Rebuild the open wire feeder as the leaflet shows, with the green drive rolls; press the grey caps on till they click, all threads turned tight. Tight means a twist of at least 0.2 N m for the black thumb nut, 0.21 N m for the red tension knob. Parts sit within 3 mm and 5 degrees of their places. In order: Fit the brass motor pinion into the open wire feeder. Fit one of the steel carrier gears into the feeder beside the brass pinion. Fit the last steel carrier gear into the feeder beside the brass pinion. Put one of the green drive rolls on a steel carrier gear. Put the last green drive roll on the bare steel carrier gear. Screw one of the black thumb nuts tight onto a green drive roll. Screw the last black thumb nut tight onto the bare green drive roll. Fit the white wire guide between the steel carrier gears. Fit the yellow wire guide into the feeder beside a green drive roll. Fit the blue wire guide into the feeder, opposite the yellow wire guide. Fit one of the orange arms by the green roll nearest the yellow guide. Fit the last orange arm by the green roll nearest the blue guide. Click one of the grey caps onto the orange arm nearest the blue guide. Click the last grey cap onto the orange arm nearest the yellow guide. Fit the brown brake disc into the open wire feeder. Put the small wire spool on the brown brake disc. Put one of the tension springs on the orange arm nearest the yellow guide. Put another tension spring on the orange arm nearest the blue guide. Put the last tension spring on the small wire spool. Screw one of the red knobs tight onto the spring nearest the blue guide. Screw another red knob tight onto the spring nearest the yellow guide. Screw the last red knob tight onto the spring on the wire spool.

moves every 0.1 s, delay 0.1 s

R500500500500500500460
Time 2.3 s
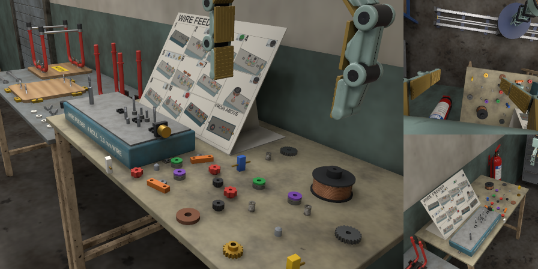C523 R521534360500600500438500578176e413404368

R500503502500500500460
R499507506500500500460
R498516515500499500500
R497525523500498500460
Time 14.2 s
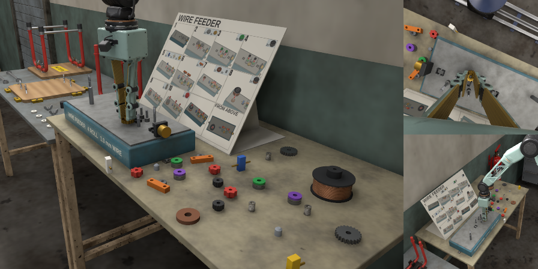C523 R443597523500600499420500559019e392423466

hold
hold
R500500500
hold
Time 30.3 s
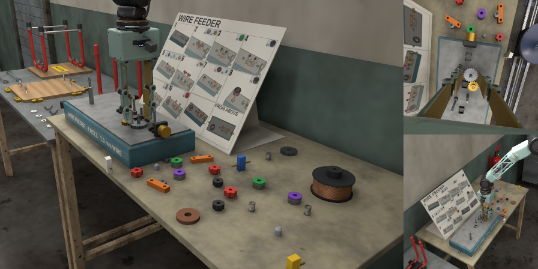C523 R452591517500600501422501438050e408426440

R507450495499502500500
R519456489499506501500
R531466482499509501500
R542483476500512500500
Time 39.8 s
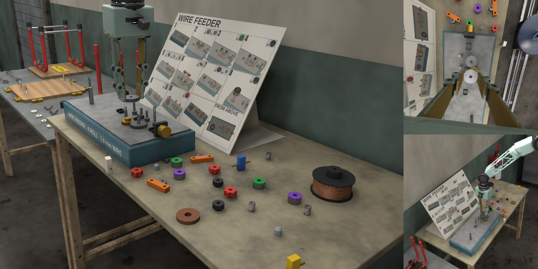C523 R444582528497600504421500439044e403425442

R487510519502494501500
R494510509
R498506502
R500503500
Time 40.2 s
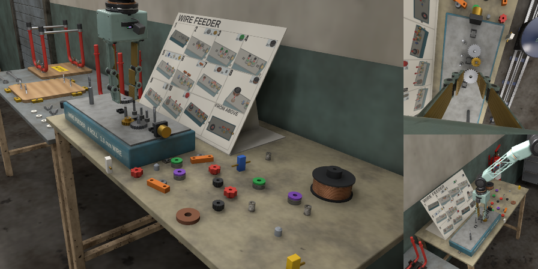C523 R440586533496600505424500435044e402429445

hold
hold
hold
R500502500
R500504500
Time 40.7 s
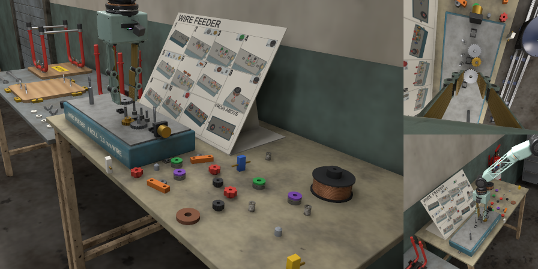C523 R440586533495600505424500435044e403429445

R500505500
R500505500
R500509500
R500513500
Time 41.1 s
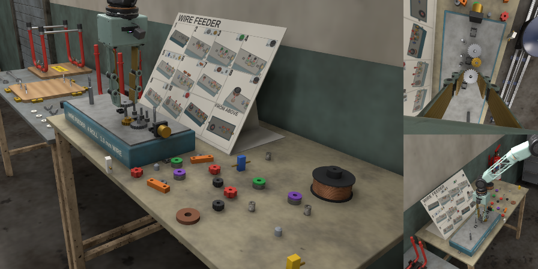C523 R440590533495600505424500435044e403430446

R500515501
R500515500
R500515500
R500515500
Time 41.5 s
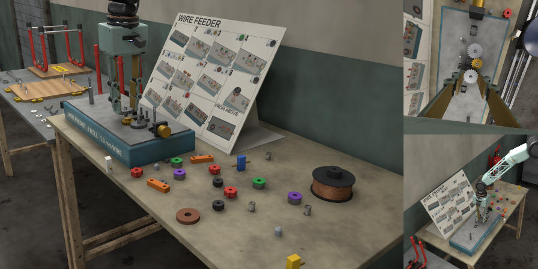C523 R440596533495600505424500435044e404434449

R500511501
R500507500
R500503500
hold
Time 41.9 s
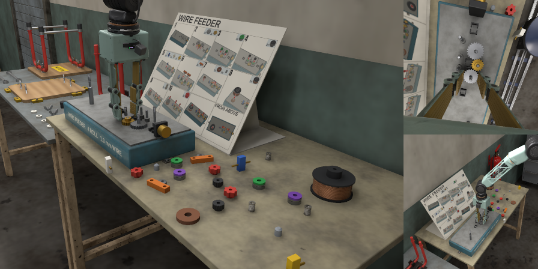C523 R440599533495600505424500435044e405435450

hold
R500501500500500500510
R500501500500500500505
hold
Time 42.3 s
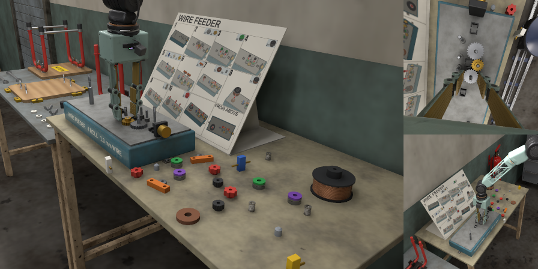C523 R440599533495600505424500435054e405436450

R500500501
hold
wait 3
R500498500
R500492500
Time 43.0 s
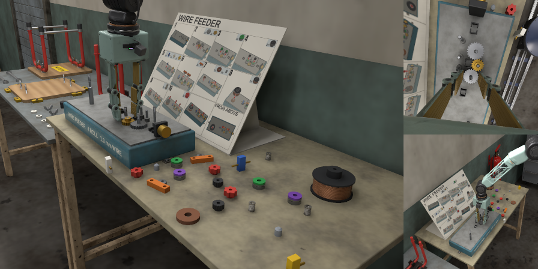C523 R440599533496600505424500435049e405435450

R500484500
R500471500
R501460499
R507452492
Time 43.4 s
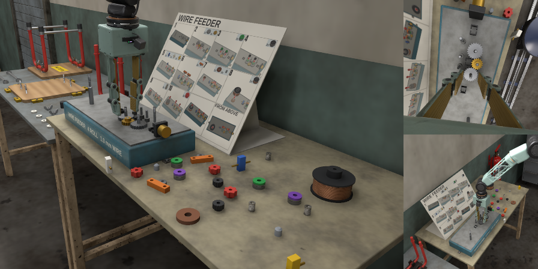C523 R440590533496600506424500435050e403429446

R515454484499502500500
R526466473498503500500
R533481464498504500500
R538497459498505500500
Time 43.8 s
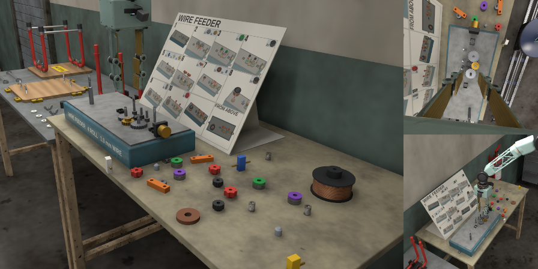C523 R450573523497600505422501438050e405420435

R539505458497505499500
R539511459497505499500
R537515459497505499500
R537518459497505498500
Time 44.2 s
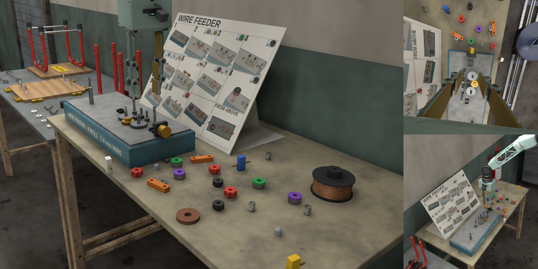C523 R464576508497600503418500443050e415419428

R536521461497505498500
R533527465497504498500
R528534469498504498500
R517542481
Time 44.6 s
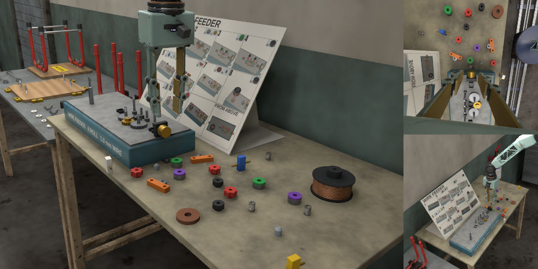C523 R479586493498600501414499448050e425423424

R508545491
R501542499
R499534500
R499522500
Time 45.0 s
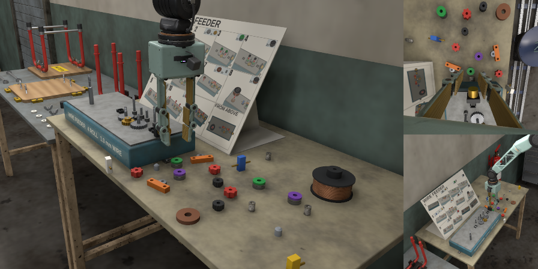C523 R482603489499600500413499450050e431432429

R500514500
R500506500
hold
hold
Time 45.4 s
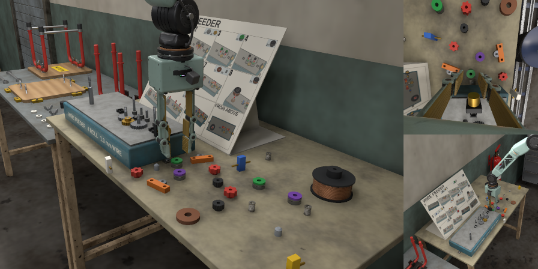C523 R482608489500600500413500450050e432434431

hold
R500504500
R500510500
R500516500
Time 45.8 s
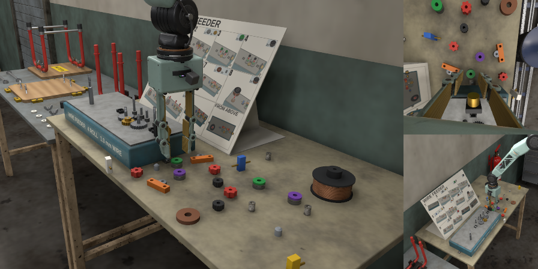C523 R482609489500600500414500450050e432435431

R500519500
R500515500
R500510500
hold
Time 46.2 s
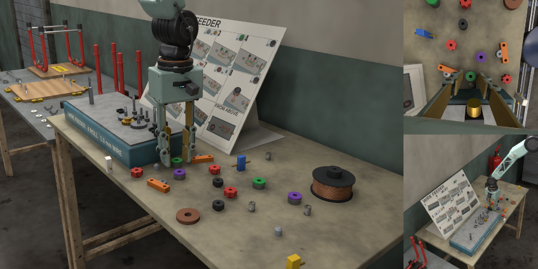C523 R482616489500600500413500450050e434439434

hold
hold
R500500500500500500460
R500500500500500500460
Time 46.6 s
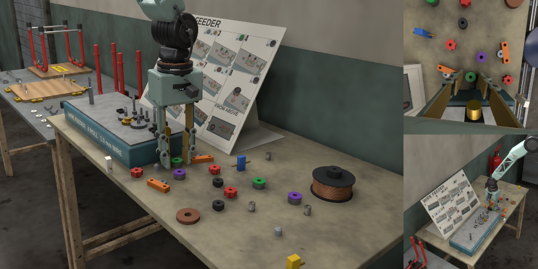C523 R482617489500600500413500450050e434439434

R500500500500500500460
R500500500500500500462
hold
hold
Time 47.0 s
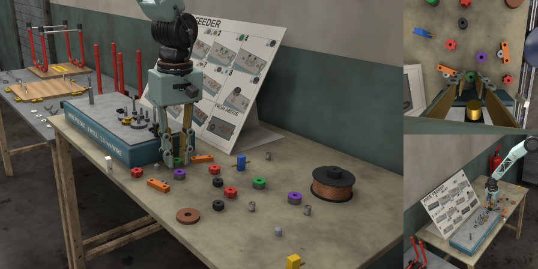C523 R482617489500600500413500450031e434439434

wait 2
R500494500
R500486501
R499472501
R499460501
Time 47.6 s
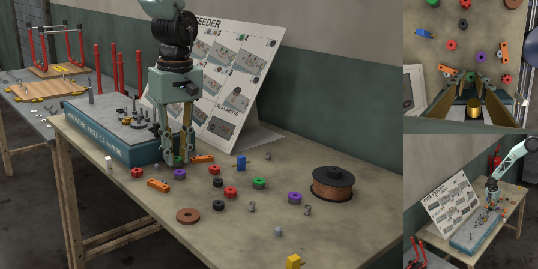C523 R482613489500600500413500450031e432436432

R497451501
R495448504
R490448507499499501500
R484450511499497501500
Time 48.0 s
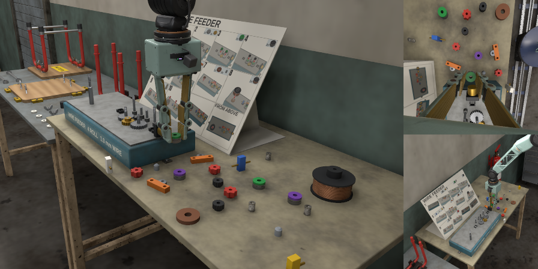C523 R481593490501600501414501450031e425423425

R475459517499496501500
R468470524499495501500
R462487531499493501500
R461501535499492501500
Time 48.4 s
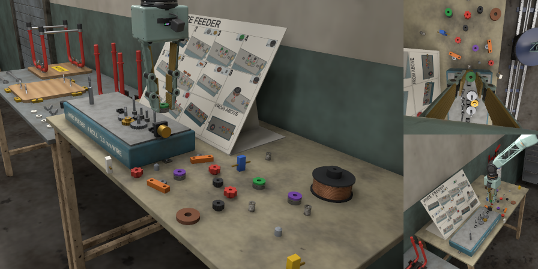C523 R469577498501600501417501444031e414417426

R465511537500492501500
R470513536500492501500
R479513530501493501500
R486515523502494501500
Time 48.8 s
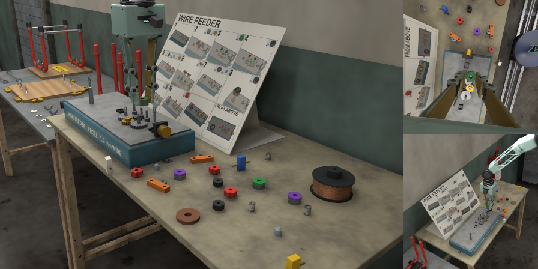C523 R455580513500600498424499435031e407422436

R494513514
R498509506502498500500
R500505502
hold
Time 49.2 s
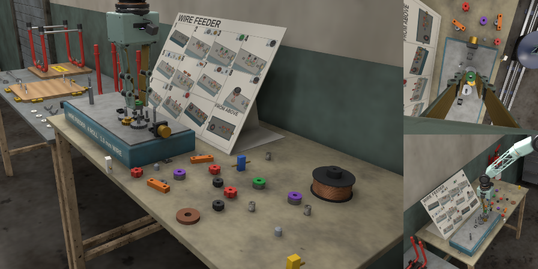C523 R452586518500600500427500431031e407425439

hold
hold
R500502500
R500504500
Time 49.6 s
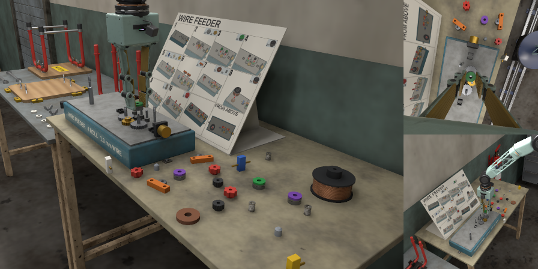C523 R452586518500600500427500431031e407425439

R500506500
R500507500
R500510500
R500514500
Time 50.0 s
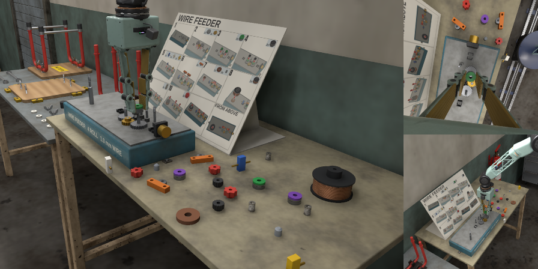C523 R452588518500600500427500431031e408427441

R500516500
R500516500
R500512500
R500508500
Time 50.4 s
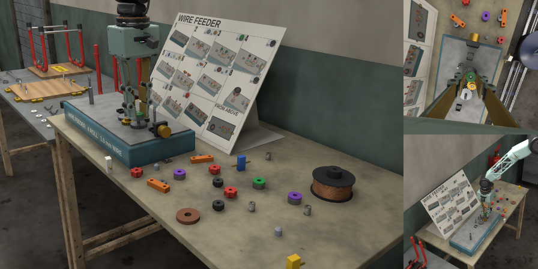C523 R452595518500600500427500431031e409430443

R500504500
hold
R500500500
hold
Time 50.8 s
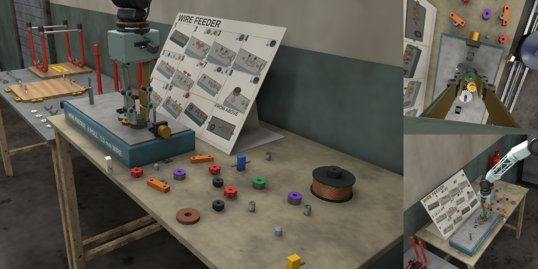C523 R452597518500600500427500431031e410431443

R500500500500500500510
hold
hold
hold
hold
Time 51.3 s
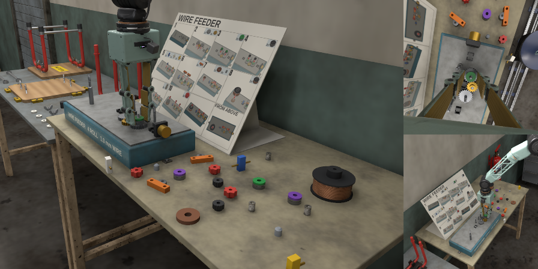C523 R452597518500600500427500431041e410431443

R500499500
R500498500
R500493500
R500486500
R501472498
